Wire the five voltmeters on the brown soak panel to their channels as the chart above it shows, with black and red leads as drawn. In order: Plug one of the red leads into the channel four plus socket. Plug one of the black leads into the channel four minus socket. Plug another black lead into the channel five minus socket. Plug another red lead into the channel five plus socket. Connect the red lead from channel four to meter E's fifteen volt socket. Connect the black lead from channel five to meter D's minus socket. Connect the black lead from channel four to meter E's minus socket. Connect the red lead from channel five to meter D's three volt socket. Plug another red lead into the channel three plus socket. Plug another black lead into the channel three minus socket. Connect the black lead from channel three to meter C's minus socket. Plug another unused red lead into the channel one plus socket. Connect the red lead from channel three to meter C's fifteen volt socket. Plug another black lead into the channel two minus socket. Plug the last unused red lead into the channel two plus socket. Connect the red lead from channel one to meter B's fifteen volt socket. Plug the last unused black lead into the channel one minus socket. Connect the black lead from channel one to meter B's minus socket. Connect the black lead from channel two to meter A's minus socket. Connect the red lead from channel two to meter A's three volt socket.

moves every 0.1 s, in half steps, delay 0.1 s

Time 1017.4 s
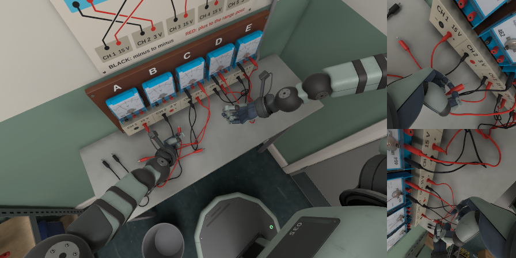C568 R522647325400505497505600505012t514523590i514557591m505536562r492534555e629583324 L488664316563524574550415485002t515472590i515454591m505462553r491464547e452580231

L490516540487462461500t501487494i503511493
L490526549487462461500t501486493i503513492
L493536556488464463500t501484492i503514491
L495536548493476474500t502482490i504516489
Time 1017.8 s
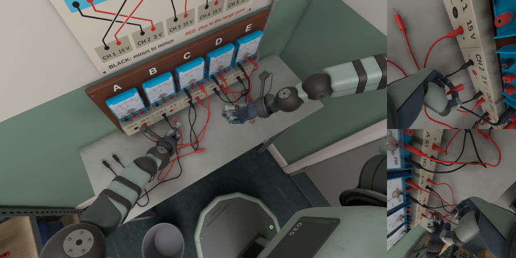C568 R522647325400505497505600505012t514523590i514557591m505536562r492534555e629583324 L486669327546516587524403505002t515472590i516454591m505462553r491464547e454588235

L496528535497490488500
L499516517t501484491i503515490
Lt501488494i502511493m500500499
Lt501491496i502509496
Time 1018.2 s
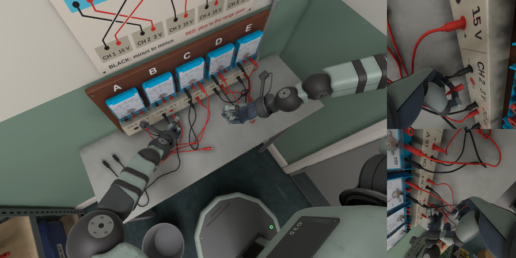C568 R522647325400505497505600505012t514523590i514557591m505536562r492534555e629583324 L485674334541514590515401509001t515472590i516454592m505462553r491464547e458596239

hold
Lt501491496i500509495
hold
hold
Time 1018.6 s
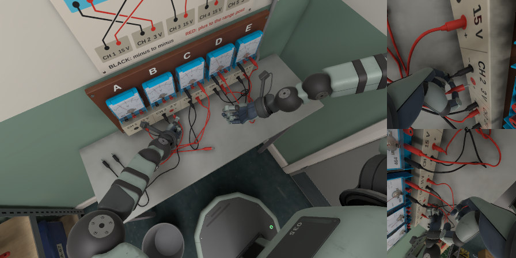C568 R522647325400505497505600505012t514523590i514557591m505536562r492534555e629583324 L485674334541514590515402509002t515472591i518454592m505462552r491464547e458596239

hold
L498502504
L495506510
L495506508
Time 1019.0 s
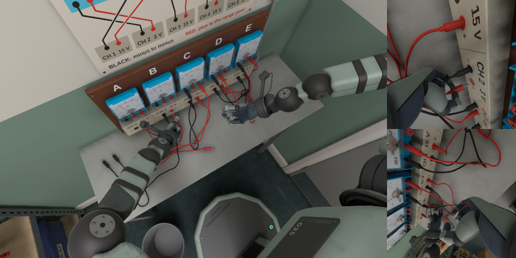C568 R522647325400505497505600505012t514523590i514557591m505536562r492534555e629583324 L485674334541514590515402508002t515472591i517454592m505462552r491464547e458596240

L498504504
hold
hold
hold
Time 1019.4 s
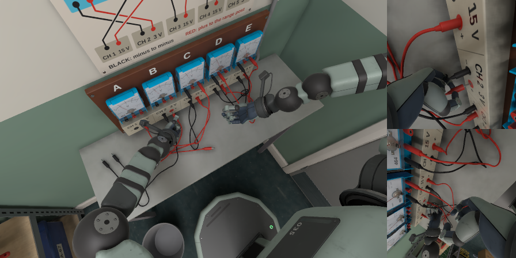C568 R522647325400505497505600505012t514523590i514557591m505536562r492534555e629583324 L484675336541514590515402508002t515472591i517454592m505462552r491464547e459598241

L502500499
L501502502
L500500504
L496498505
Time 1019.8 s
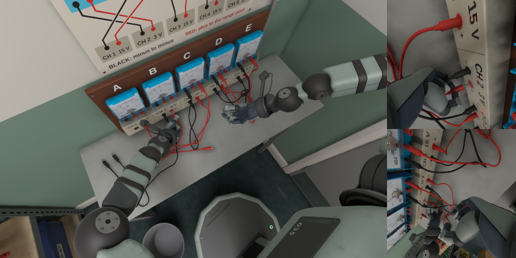C568 R522647325400505497505600505012t514523590i514557591m505536562r492534555e629583324 L484675336541514590515402509002t515472591i517454592m505462552r491464547e460598241

L494498506504500495500
L493496504505500492500
L490494504501500502500t501489495i501510494m500500501
L492492505494498513500t502488494i501511493
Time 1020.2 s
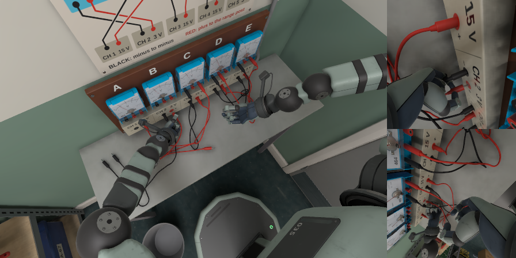C568 R522647325400505497505600505012t514523590i514557591m505536562r492534555e629583324 L484675337541512590512401507002t514472591i517454592m505462552r491464547e460599241

L494492506494498513500t502486493i502513492
Lt503484492i503514491
Lt503483490i503516489
Lt504481489i504517488
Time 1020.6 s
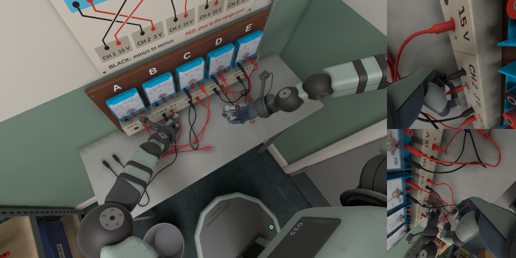C568 R523647325400505497505600505012t514523590i514557591m505536562r492534555e629583324 L483675337540518590519402511001t513472591i516454592m505462553r491464547e461597242

L495494503
L491492508497500507500
L487488513496500509500
L484486515502500499500
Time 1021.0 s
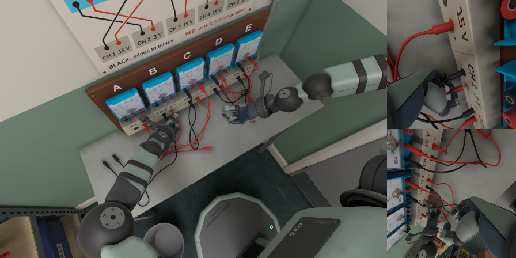C568 R522647325400505497505600505012t514523590i514557591m505536562r492534555e629583324 L483675338540520589521403512001t513472590i515453592m505462553r491464547e462596243

L484490515509500485500
L480490517517498478500
L477488519516498480500
L480488520507498496500
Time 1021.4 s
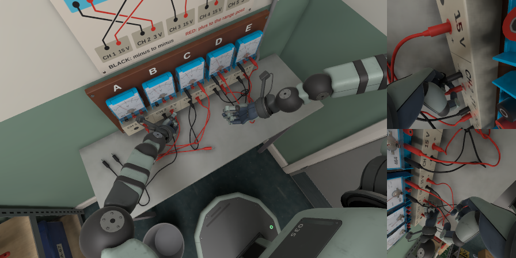C568 R523647325400505497505600505012t514523590i514557591m505536562r492534555e629583324 L482674339542511590510401507001t512471590i515453592m505462553r491464547e461599242

L480488520497498514500
hold
L483490518501498509500
hold
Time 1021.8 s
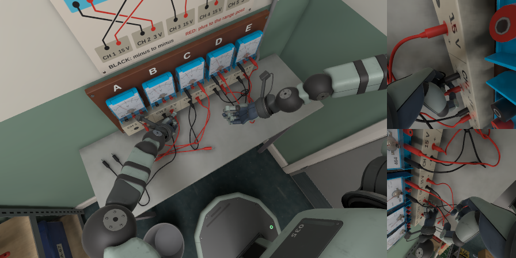C568 R523647325400505497505600505012t514523590i514557591m505536562r492534555e629583324 L481674340542514590514401509000t510471589i515453593m505462553r491464547e462599243

hold
hold
L493490507
L501492502
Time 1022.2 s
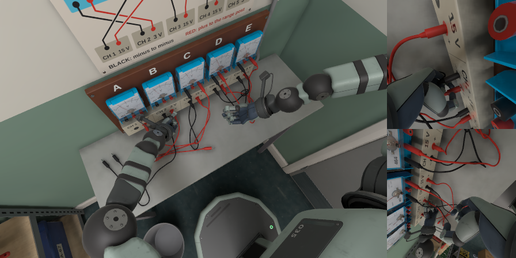C568 R523647325400505497505600505012t514523590i514557591m505536562r492534555e629583324 L481674340541515590515402509000t510471589i515453593m505462553r491464547e462599243

L499492506
L490490511
L485488517
L482486521
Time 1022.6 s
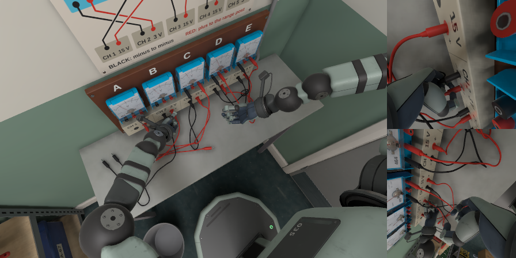C568 R522647325400505497505600505012t514523590i514557591m505536562r492534555e629583324 L482674339541515590515402509000t510471590i515453593m505462553r491464547e461598243

L481486522
L482484523
L486488518
hold
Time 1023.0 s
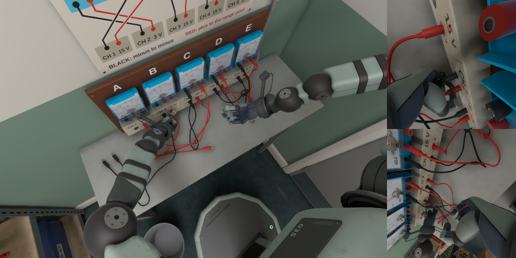C568 R523647325400505497505600505012t514523590i514557591m505536562r492534555e629583324 L481674341541515590515402510000t510470589i515452593m505462553r491464547e462599243

L485490517
L482492516
L480490517
L480488517
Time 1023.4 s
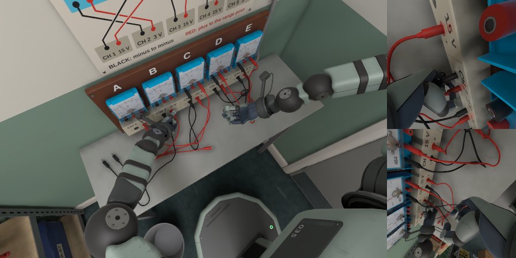C568 R523646325400505497505600505012t514523590i514557591m505536562r492534555e629583324 L481674341542515590515402510000t510470589i515452593m505462553r491464547e462599243

L480486517
L481486519
hold
L482488521
hold
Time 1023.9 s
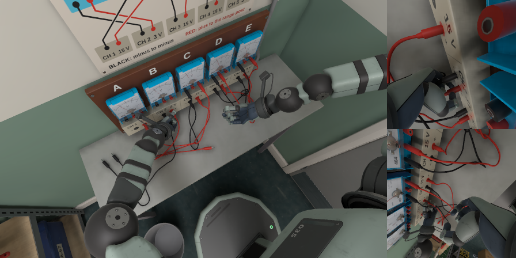C568 R523646325400505497505600505012t514523590i514557591m505536562r492534555e629583324 L481674341542515590515402510000t510470589i515452593m505462553r491464547e462599243

hold
hold
L489490509t507485493i504517489
L496494500t506492497i502508494m500501504r500501503
L499496498t504501500i500498498m500500505r500502506
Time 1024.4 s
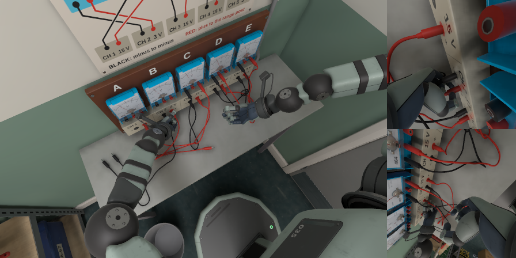C568 R523647325400505497505600505012t514523590i514557591m505536562r492534555e629583324 L481674341541515590515402510000t510470589i515452593m505462553r491464547e462599243

L500496496t503504501i499494499m500502507r500501506
L500496493t504504501i499493500m500500506r500501505
L500498488t503504501i499494500m500501503r500501504
L497496481t501502500m500500502
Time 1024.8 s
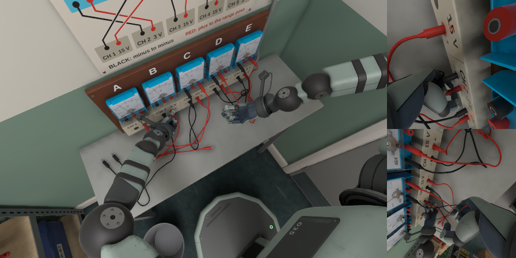C568 R522647325400505497505600505012t514523590i514557591m505536562r492534555e629583324 L481674340540514590515402509005t514474590i515448591m505464560r491466553e461598242

L496494472m500500501r500500501
L504492465t499499500
L516490462t499502500i500498500
L520480457i500499500
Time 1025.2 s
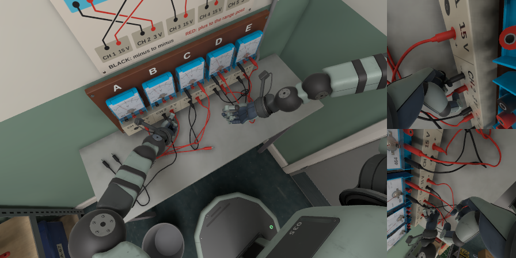C568 R522647325400505497505600505012t514523590i514557591m505536562r492534555e629583324 L481673335541514590516402508009t515476590i514444591m505464562r491466556e458596239

L520472449
L518458446i500501500
L514446444
L505430445
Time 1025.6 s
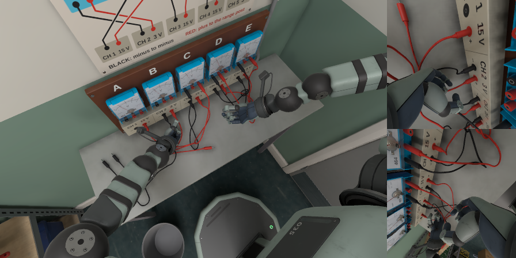C568 R522647325400505497505600505012t514523590i514557591m505536562r492534555e629583324 L485667326540514590516402508011t514477590i514443591m505464562r491466556e453590233

L496420446
L486416452
L483422461
L488448477
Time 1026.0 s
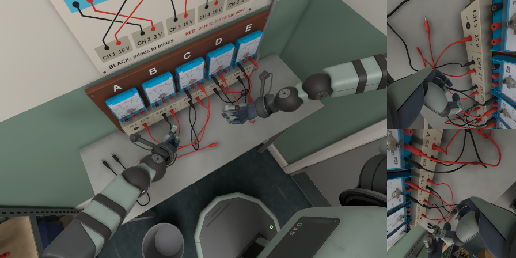C568 R522647325400505497505600505012t514523590i514557591m505536562r492534555e629583324 L484652315540514590516402508011t514477590i514444591m505464562r491466556e448577222

hold
hold
hold
hold
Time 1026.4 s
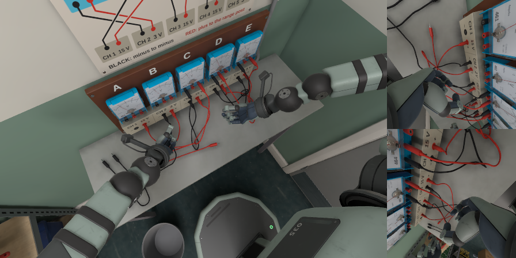C568 R522647325400505497505600505012t514523590i514557591m505536562r492534555e629583324 L482645312540514590516402508011t514477590i514444591m505464562r491466556e447572218

R487504491511498498500 L494498490
R474508485522492498500 L485500484501502497500
R463514483535484495500 L474500474502504496500
R456516483544480491500 L466502469502504496500
